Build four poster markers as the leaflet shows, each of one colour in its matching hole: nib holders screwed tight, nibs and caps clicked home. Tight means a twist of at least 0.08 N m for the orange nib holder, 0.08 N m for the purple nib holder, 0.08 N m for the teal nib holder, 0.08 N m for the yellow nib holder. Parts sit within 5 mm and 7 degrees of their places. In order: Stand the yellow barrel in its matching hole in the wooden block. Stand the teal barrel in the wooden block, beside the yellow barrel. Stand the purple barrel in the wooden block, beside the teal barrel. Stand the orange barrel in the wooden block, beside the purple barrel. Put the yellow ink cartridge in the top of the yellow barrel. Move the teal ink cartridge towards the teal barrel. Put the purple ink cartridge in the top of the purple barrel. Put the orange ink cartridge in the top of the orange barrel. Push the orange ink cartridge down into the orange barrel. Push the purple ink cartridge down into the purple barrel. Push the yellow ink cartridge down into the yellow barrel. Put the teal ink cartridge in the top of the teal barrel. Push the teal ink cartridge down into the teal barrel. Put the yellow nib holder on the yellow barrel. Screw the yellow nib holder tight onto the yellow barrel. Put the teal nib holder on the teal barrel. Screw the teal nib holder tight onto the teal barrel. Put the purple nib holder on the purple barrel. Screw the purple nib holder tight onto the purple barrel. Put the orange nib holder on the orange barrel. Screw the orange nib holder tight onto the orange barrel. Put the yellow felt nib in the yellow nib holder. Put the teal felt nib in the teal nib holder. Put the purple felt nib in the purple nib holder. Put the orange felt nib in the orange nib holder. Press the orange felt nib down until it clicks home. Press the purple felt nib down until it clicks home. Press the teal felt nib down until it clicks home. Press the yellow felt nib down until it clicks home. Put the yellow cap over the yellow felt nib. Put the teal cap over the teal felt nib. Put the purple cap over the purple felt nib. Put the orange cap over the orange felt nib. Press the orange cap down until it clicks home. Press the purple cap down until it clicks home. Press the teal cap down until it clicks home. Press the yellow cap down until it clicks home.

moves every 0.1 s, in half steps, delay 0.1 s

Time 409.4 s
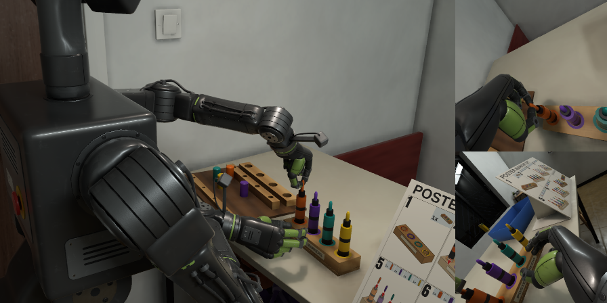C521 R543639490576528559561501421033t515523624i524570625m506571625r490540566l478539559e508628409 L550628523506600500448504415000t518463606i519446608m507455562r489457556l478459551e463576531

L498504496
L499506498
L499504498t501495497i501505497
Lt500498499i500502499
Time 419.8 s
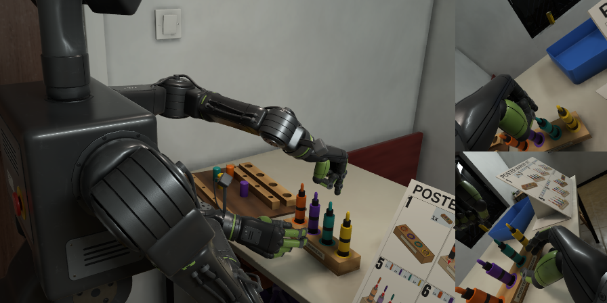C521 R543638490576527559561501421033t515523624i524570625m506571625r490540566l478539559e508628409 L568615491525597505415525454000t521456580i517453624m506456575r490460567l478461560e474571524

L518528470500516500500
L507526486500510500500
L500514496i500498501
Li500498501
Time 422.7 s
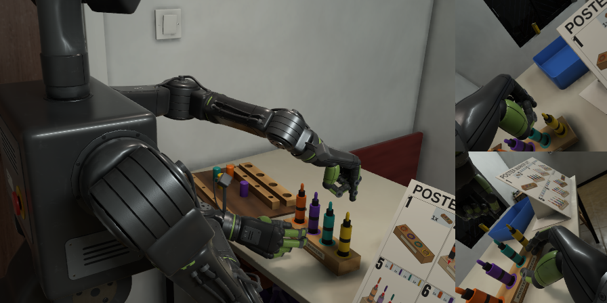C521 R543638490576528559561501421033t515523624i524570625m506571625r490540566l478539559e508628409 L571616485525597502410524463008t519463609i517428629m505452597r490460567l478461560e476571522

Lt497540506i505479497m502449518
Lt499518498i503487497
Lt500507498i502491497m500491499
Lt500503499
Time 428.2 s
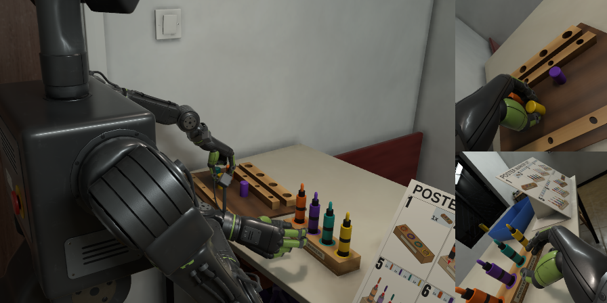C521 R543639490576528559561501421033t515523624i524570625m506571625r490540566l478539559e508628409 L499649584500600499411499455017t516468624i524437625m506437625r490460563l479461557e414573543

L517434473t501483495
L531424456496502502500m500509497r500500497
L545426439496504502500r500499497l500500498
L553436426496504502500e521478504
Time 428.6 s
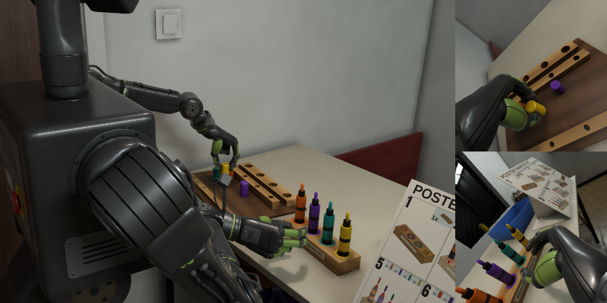C521 R543638490576527559561501421033t515523624i524570625m506571625r490540566l478539559e508628409 L504636578499600497410498456017t516469624i524437625m506437625r490460560l479460554e414569544

L559444420496504502500r500499497l500500498e532480503
L560450417496504502500e538482503
L561456414496504502500
L562462414495504502500t501482494r500499499l500499499
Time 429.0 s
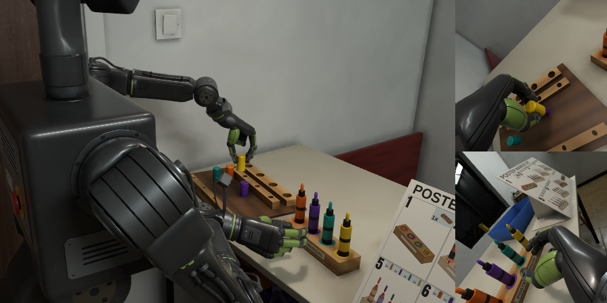C521 R543639490576527559561501421033t515523624i524570625m506571625r490540566l478539559e508628409 L517624561498600495409496459017t516469624i524437625m506437625r490459557l479460552e422565544

L564464413495504502500
L564468413496504502500
L564472413496504502500r499499499l500499499
L563472411496504502500e568484485
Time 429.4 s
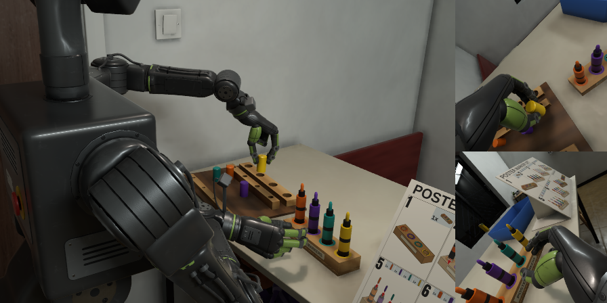C521 R543639490576528559561501421033t515523624i524570625m506571625r490540566l478539559e508628409 L531618543496600492408493462017t516469624i524437625m506437625r490458556l478459551e436563543

L563476411496504502500e571480482
L563478411496504502500
L565480410496504502500
L565480410496504500500
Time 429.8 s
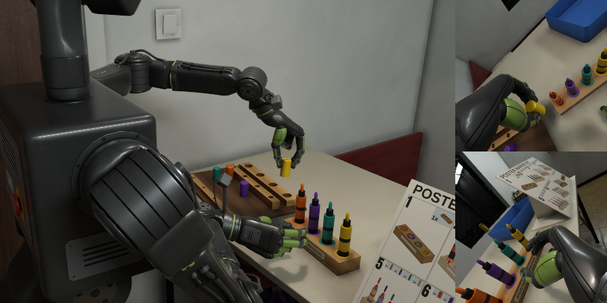C521 R543639490576528559561501421033t515523624i524570625m506571625r490540566l478539559e508628409 L544613524494599489407490465017t516469624i524437625m506437625r490458556l478458551e452560538

L565484410496504500500
L563486411
L565490408498504501500e580494448
L565492410496504502500e576490440
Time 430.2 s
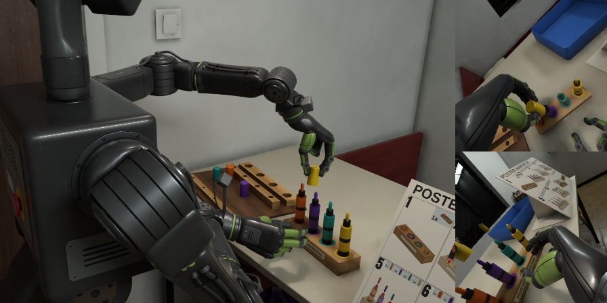C521 R543639490576528559561501421033t515523624i524570625m506571625r490540566l478539559e508628409 L559610505493599487406489467017t516469624i524437625m506437625r490458556l478458551e469559529

Re501502502 L561498414496504502500
L552508425498502501500
L537512449497502499500
L516528476
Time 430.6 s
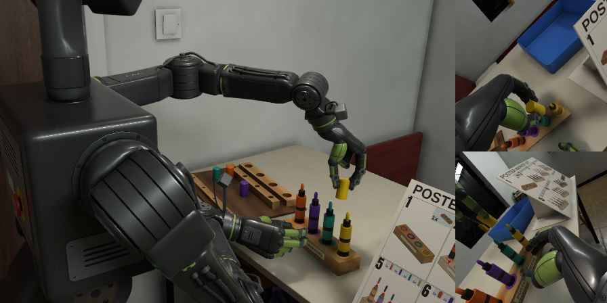C521 R543638490576527559561501421033t515523624i524570625m506571625r490540566l478539559e508628409 L571611488491598485405487470017t516469624i524437625m506437625r490458556l478458551e482559517

L503516492
L498504496
hold
L499498498
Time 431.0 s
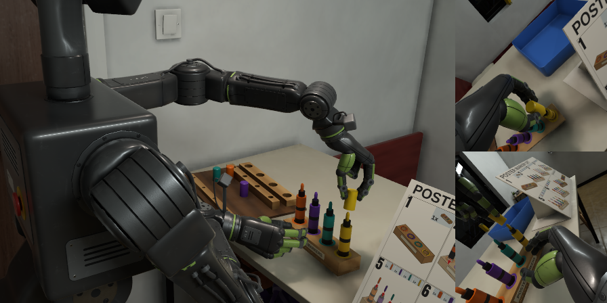C521 R543639490576528559561501421033t515523624i524570625m506571625r490540566l478539559e508628409 L572614486491598484405487470017t516469624i524437625m506437625r490458556l478458551e482561516

hold
L499506498502500499500
L497514499501500497500
L497516497501500497500
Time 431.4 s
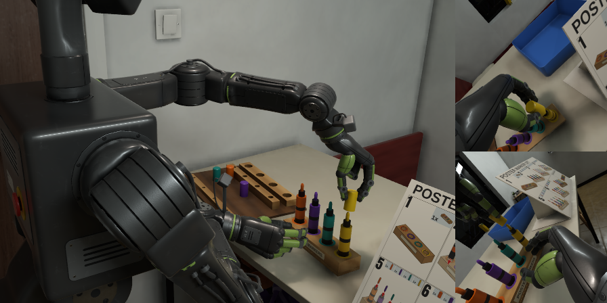C521 R543639490576528559561501421033t515523624i524570625m506571625r490540566l478539559e508628409 L573616486492598484405488470017t516469624i524437625m506437625r490458556l478458551e482562516

L497516499501500497500
L499516498
L497516499
L499512498
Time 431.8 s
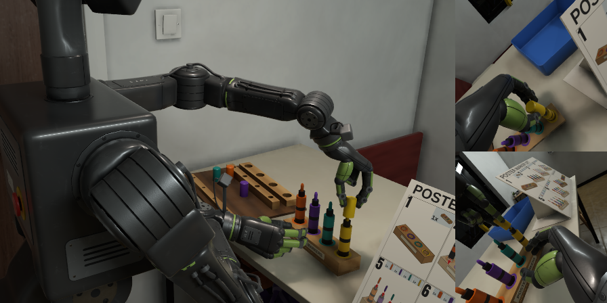C521 R543639490576528559561501421033t515523624i524570625m506571625r490540566l478539559e508628409 L572620486493599485405489471017t516469624i524437625m506437625r490458556l478458551e482564517

L499508498
L498502495
L495500493502500499500
L495500493509500496500
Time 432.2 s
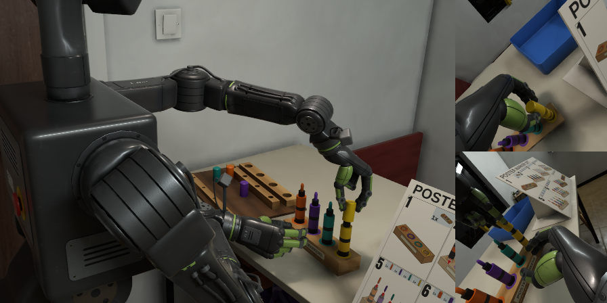C521 R543639490576528559561501421033t515523624i524570625m506571625r490540566l478539559e508628409 L572621486493599485405489470017t516469624i524437625m506437625r490458556l478458551e482564517

L496500491515500494500
L495500489520500491500
L495502489522500490500
L497504493515500494500
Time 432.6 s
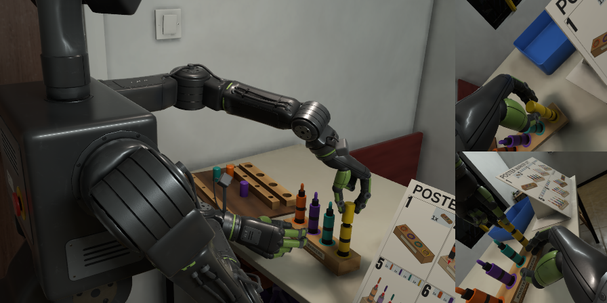C521 R543639490576527559561501421033t515523624i524570625m506571625r490540566l478539559e508628409 L571622485499600498405499470017t516469624i524437625m506437625r490458556l478458551e482563516

L498504496
L499502498
hold
L498498496
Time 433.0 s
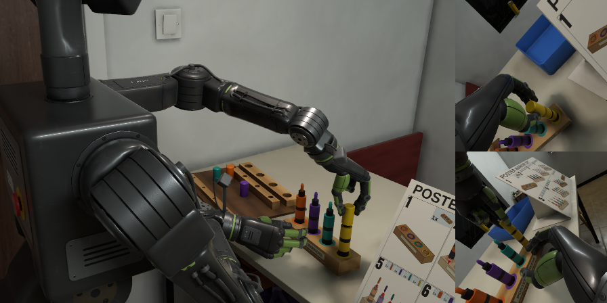C521 R543639490576528559561501421033t515523624i524570625m506571625r490540566l478539559e508628409 L571623485500600501405500470017t516469624i524437625m506437625r490458556l478458551e482563516

hold
hold
hold
L497498499
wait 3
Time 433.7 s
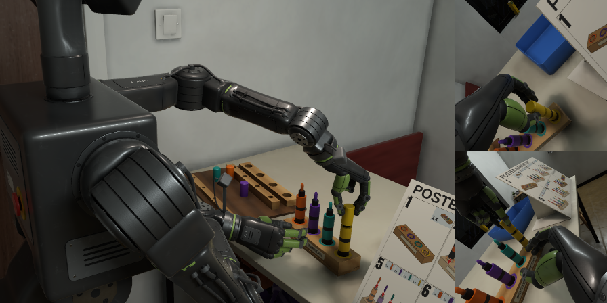C521 R543639490576528559561501421033t515523624i524570625m506571625r490540566l478539559e508628409 L571623485500600501405500470017t516469624i524437625m506437625r490458556l478458551e482563516

L499504498503500497500
L499508498t500487496i499507498m500507497r500499500
Lt500496499i500502499m500502499
L499500498502500499500t500501500i500499500m500499500r500501500
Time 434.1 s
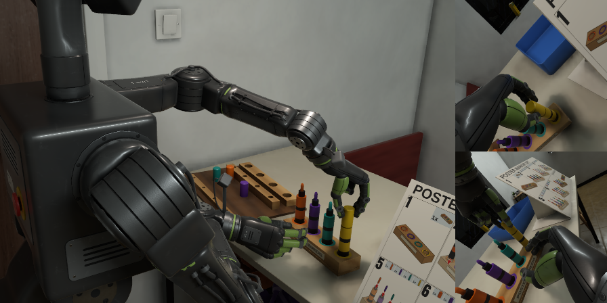C521 R543639490576528559561501421033t515523624i524570625m506571625r490540566l478539559e508628409 L571624485502600502405502470017t515469625i524437625m506437625r490457556l478458551e482564516

L499498498t500503500i500497500m500497500r500501500
Lt500505500i500495500m500495500
Lt500508500i500491500m500491500r500501504l500501504
Lt500506500i500494500m500494500l500501503
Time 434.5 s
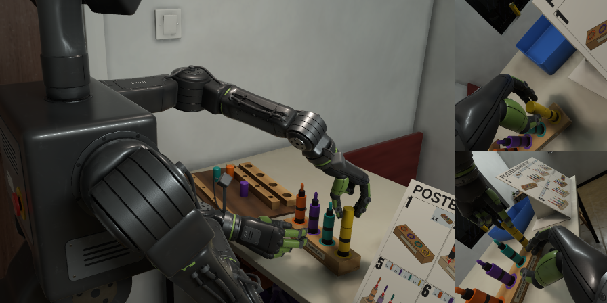C521 R543639490576528559561501421033t515523624i524570625m506571625r490540566l478539559e508628409 L571625485502600502405503470028t515475625i524431625m506431625r490459557l478459551e482564516

Li500497500m500497500r500501507l501502506
Ll501501502
Li500501500r500500504l501502503
L499494498i499500500r500500502l501501503
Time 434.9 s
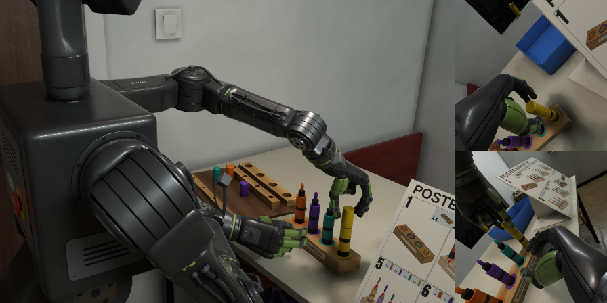C521 R543639490576528559561501421033t515523624i524570625m506571625r490540566l478539559e508628409 L571625485502600502405503470035t515478625i524428625m506428625r490460563l478461556e482564516

L499480498i499500500r500500502
L495462502500498500500i500499500r500500502
L482456523500492500500i501500500l500500501
L466460548500486500500e467474534
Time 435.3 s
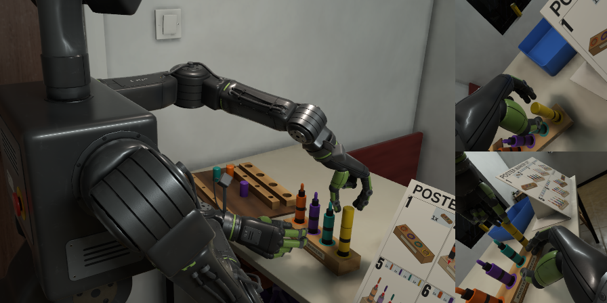C521 R543639490576528559561501421033t515523624i524570625m506571625r490540566l478539559e508628409 L570618487502600503405503467035t515478625i524428625m506428625r490460566l479461559e481561518

L452474569500480500500e454474544
L443488580498478501500
L440496583498478501500
L441496585500476500500
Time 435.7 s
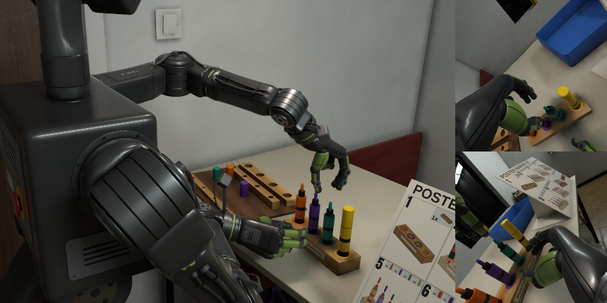C521 R543639490576528559561501421033t515523624i524570625m506571625r490540566l478539559e508628409 L559615503502600502412502453035t515478625i524428625m506428625r490460566l479461559e469558528

L442500582500476500500e443498538
L442502582499476503500e443494534
L442502582499478503500
L442504582500478500500
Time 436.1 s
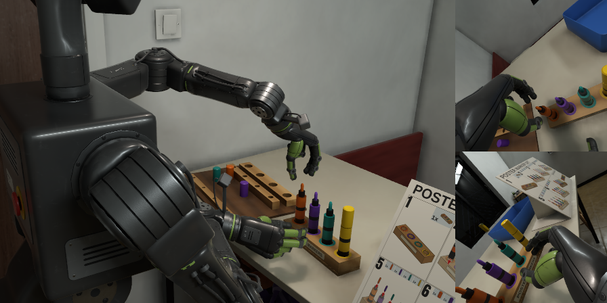C521 R543639490576528559561501421033t515523624i524570625m506571625r490540566l478539559e508628409 L546616522501600501421501438035t515478625i524428625m506428625r490460566l479461559e456557536

L440508583500476500500
L442508582500476500500
L442508582501476502500e444500518
L441510580501478502500e447498514
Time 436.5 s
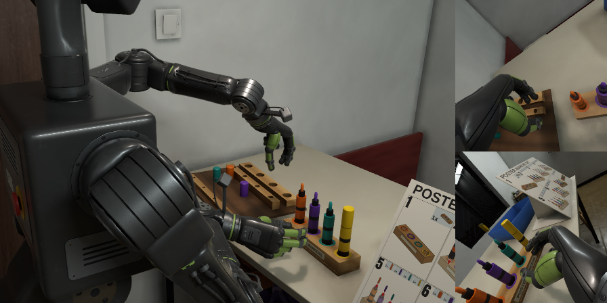C521 R543638490576527559561501421033t515523624i524570625m506571625r490540566l478539559e508628409 L534618540500600501433501425035t515478625i524428625m506428625r490460566l479461559e443559541

L444510581500478500500
L442512582500476500500
L442512582500476500500
L442516582500476500500
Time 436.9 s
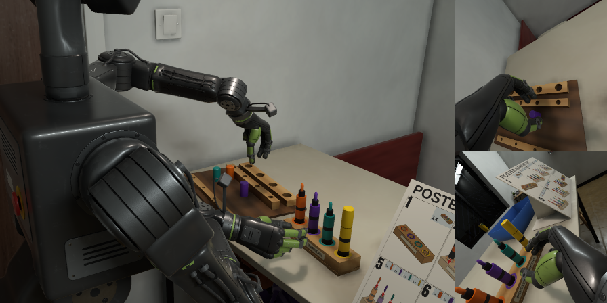C521 R543639490576528559561501421033t515523624i524570625m506571625r490540566l478539559e508628409 L521621558500600501447501415035t515478625i524428625m506428625r490460566l479461559e432561544

L444518581500476500500e462506504
L444518581500478500500e470500502
L445520579500478500500
L443526580500476500500
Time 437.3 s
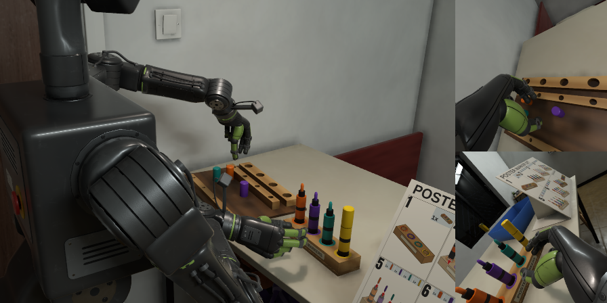C521 R543639490576528559561501421033t515523624i524570625m506571625r490540566l478539559e508628409 L509626577500600500463500407035t515478625i524428625m506428625r490460566l479461559e424562544

L444532577500476500500
L448536575501476502500
L456542563501480502500
L464548548500482500500
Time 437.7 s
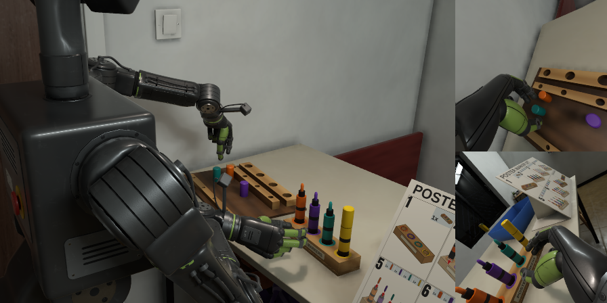C521 R543639490576528559561501421033t515523624i524570625m506571625r490540566l478539559e508628409 L498634593499600500479500402035t515478625i524428625m506428625r490460566l479461559e422566544

L479544527500486500500
L491534508502492499500
L497518499
hold
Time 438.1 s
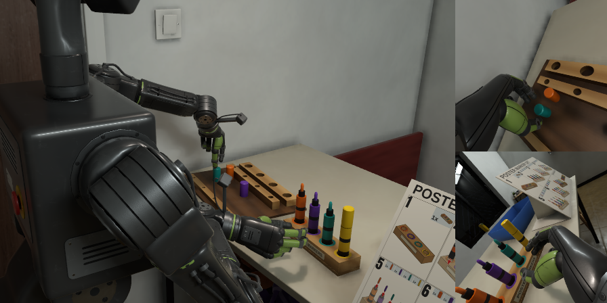C521 R543639490576528559561501421033t515523624i524570625m506571625r490540566l478539559e508628409 L495642597500600500486500401035t515478625i524428625m506428625r490460566l479461559e424569544

L499496498500500500500
L499496498
hold
hold
hold
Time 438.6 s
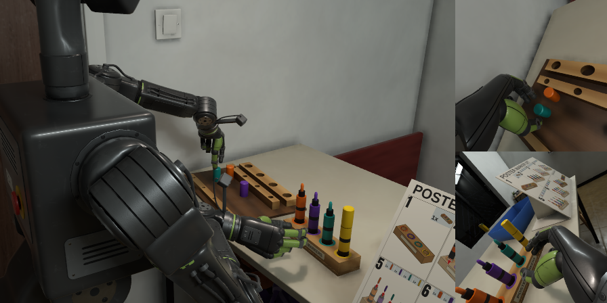C521 R543639490576528559561501421033t515523624i524570625m506571625r490540566l478539559e508628409 L495642597500600500486500401035t515478625i524428625m506428625r490460566l479461559e424569544

L500508496e509498500
L500520496
L499526498
L499528498t500494500i500505500m500505500
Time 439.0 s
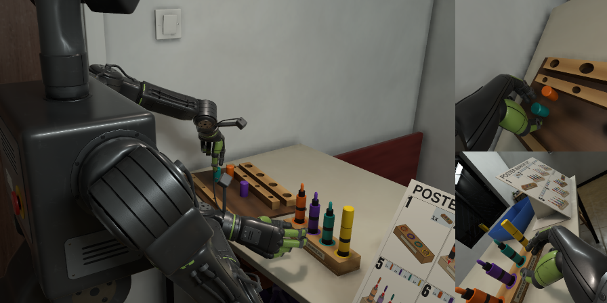C521 R543639490576528559561501421033t515523624i524570625m506571625r490540566l478539559e508628409 L495647597500600500486500401035t515478625i524428625m506428625r490460566l479461559e425570544

L499520498
L501508497i499505500m500505500
Lt500495500i499505500m500505500
L498498496t500495500i500505500m500505500
